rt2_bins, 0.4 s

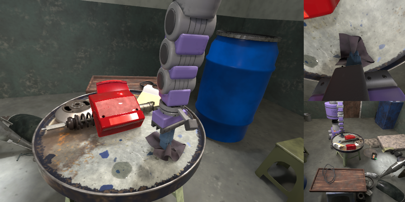R 534 22 514, 0 1 -100, 16 -99 0, 3. Base. Camera 213 280 870, 76 -46 -46, -48 -87 8

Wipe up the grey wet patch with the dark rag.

0 132 157 128 127 129 129 242 128 128 128
